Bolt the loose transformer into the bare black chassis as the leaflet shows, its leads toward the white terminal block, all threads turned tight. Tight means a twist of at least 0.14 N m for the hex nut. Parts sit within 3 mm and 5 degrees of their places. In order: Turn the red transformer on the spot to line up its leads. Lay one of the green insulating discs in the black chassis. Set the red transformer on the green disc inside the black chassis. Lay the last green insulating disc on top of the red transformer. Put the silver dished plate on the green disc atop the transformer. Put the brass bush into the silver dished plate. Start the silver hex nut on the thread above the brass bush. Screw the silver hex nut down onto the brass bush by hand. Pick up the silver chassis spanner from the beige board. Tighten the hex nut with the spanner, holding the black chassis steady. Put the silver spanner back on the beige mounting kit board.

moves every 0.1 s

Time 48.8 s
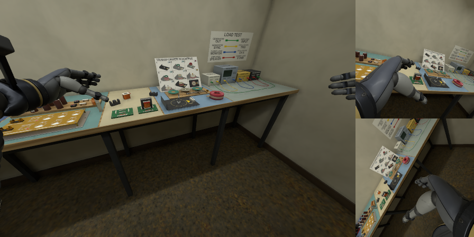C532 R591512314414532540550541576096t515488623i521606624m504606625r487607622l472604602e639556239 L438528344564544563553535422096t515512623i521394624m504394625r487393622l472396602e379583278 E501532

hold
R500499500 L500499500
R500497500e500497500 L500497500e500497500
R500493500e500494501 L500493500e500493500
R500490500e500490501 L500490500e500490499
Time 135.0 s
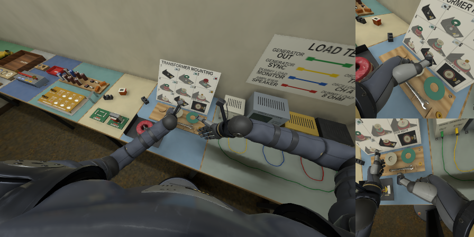C557 R525630312419558494546569556030t586561587i521606624m504607625r487607621l471603603e622582267 L505655359558574533564483425029t585438587i521394624m504393625r487393621l471397603e430626273 E510557

R540493479500503500500e529477460 L538506515505515509500e520494525
R539493479500503500500e526475457 L538507514505515509500e522494524
R538492480500503501500 L537512514505515508500e523493522
R536493481500502500500 L534519513504513507500e523493518
R528495485500502500500 L522523508503509505500
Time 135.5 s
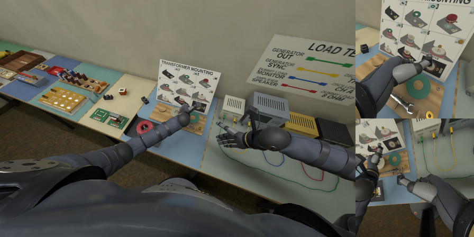C557 R545627302419558499549569554030t586561587i521606624m504607625r487607621l471603603e635568244 L525662366554581525543499410029t585438587i521394624m504393625r487393621l471397603e442623286 E510558

R519497490 L510522504
R509498495499501500500 L502514501500501501500
L500505500500500500500
R500500500
L499500500
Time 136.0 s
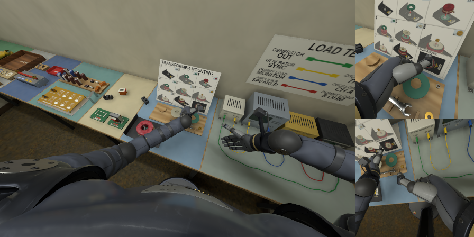C557 R549626300419558499549570552030t586561587i521606624m504607625r487607621l471603603e637564237 L527667367553581524542500409029t585438587i521394624m504393625r487393621l471397603e445622286 E510557

hold
Lt499507506i499500500m500507500r500502500
Lt491529523i498500500m500533494r500520501l501507503
Lt466553535i496500500m501556473r501552488l505535505
Lt437560530i495500500m502552456r502563458l507559486
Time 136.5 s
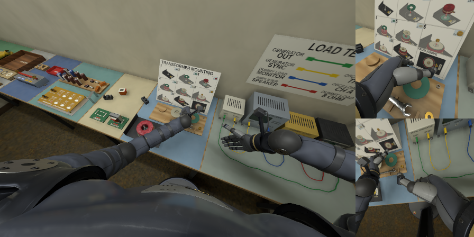C557 R549626300419558499549570552030t586561587i521606624m504607625r487607621l471603603e637564237 L526667367553581524542500409044t568476617i518394624m503439610r488430618l473419610e445622286 E510557

Lt444546515m503529460r503545448l507555459
Lt464526501m502507477r501517461l505529452
Lt490512498m500501490r501502484l505507471
Lt492505498m500501495r500500494l503498489
Lr500499496l501499496
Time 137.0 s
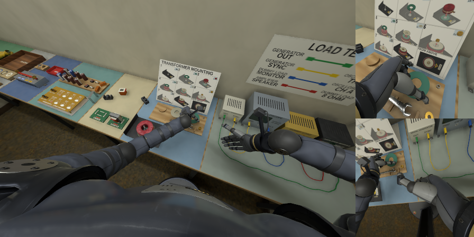C557 R549626300419558499549570552030t586561587i521606624m504607625r487607621l471603603e637564238 L526667367553581524542500409072t520513623i515396624m506455576r490461569l478462562e445622286 E510557

Lm500501498r500500498l501500498
Li501498499m500501503r500499499l501499499
Li504498500m499495522r500499499
Li507498500m499472544r500499499
Li507497499m500448544
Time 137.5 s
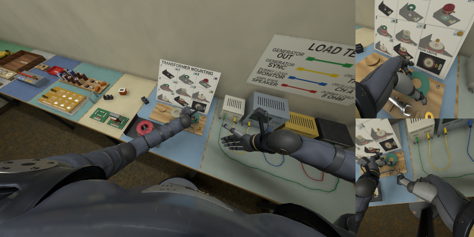C557 R549626300419558499549570552030t586561587i521606624m504607625r487607621l471603603e637564238 L526667367553581524542500409078t515513623i520395625m505444609r490460566l479461560e445622286 E510557

Lm501448528
Lm501462508
Lm501481500
hold
Li501496499
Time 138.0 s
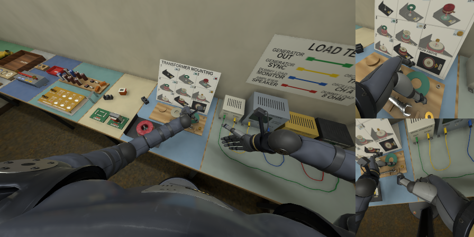C557 R549626300419558499549570552030t586561587i521606624m504607625r487607621l471603603e637564238 L526667367553581524542500409096t515512623i523398626m506394625r490460566l479461560e445622286 E510557

hold
hold
L501500500499500503500
L501501500497500508500
L502502501495500512500
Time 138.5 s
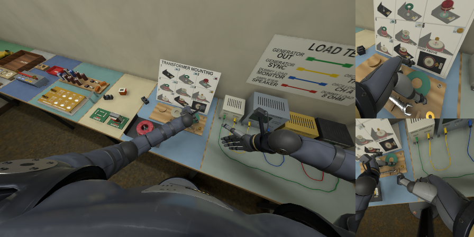C557 R549626300419558499549570552030t586561587i521606624m504607625r487607621l471603603e637564238 L526667367549584523542501409096t515513623i524395625m506393625r490460566l479461560e447622287 E510557

L503503501493500515500
L503503502493500517500
L503504501493500517500
L503504501493500517500e524484518
L503503501493500517500e524480522
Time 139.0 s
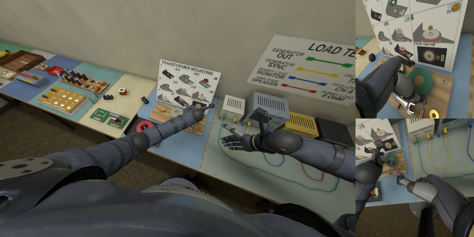C557 R549626300419558499549570552030t586561587i521606624m504607625r487607621l471603603e637564238 L527670367518598510541502409096t515513623i524395625m506393625r490460566l479461560e459616295 E510557

L502503502493500516500e524479520
L502505501493500514500e525479516
L502510500495500510500e521483511
L501515500498500505500e514489506
L499513500e507494503
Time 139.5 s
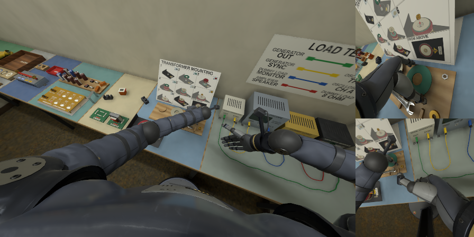C557 R549626300419558499549570552030t586561587i521606624m504607625r487607621l471603603e637564238 L527675367499600501541502409096t515513623i524395625m506393625r490460566l479461560e470606302 E510558

Le502498501
hold
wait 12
L500500500
hold
hold
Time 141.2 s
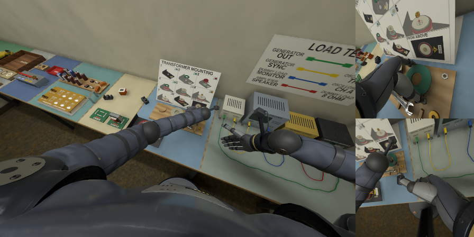C557 R549626300419558499549570552030t586561587i521606624m504607625r487607621l471603603e637564238 L527676367500600502541502409096t515513623i524395625m506393625r490460566l479461560e471606303 E510557

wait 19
Lt500489502i500508501m500509501
Li500512501m500513501
Li500511500m500513500
Lt500496501i500498500m500498500
Lt501489502m500497500r500500498l500500499
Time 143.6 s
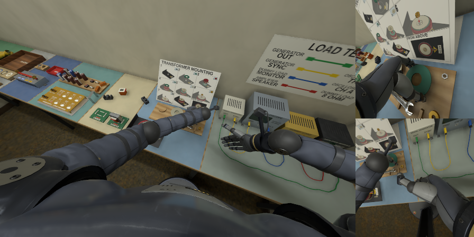C557 R549626300419558499549570552030t586561587i521606624m504607625r487607621l471603603e637564238 L527676367500600502541502409091t515507624i524400626m506401625r490460566l479461560e471606303 E510557

Lt501483503i499499501m500500501r500500497l500500497
Lt500487502i499507502m500506501
Li499508502m500508500r500500497l501500497
L500493500r500500497l501500498e496495507
L500480500l501500498e489490515
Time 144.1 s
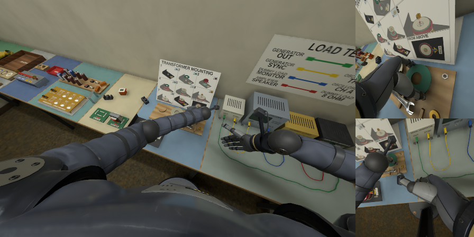C557 R549626300419558499549570552030t586561587i521606624m504607625r487607621l471603603e637564238 L527674367500600502541502409088t515504625i523400626m506400625r490460562l479460556e470605304 E510557

L497466500t500488501r500500497l500500498e481490517
L491457497
L480458494r500499497l500500498
L465471490
L453485486r500499498l500499498
